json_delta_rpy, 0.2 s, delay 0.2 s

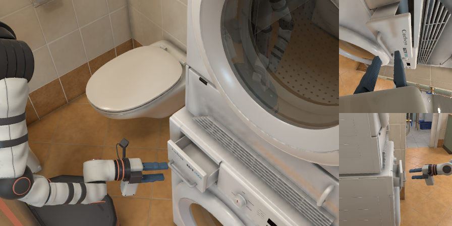R 324 -351 792, 86 -41 -32, 34 -1 94, 40. Camera -31 -830 1776, 40 49 -77, 76 -65 -2

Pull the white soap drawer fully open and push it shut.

{"arm": {"position": {"x": 11.5, "y": -10.6, "z": -12.0}}}
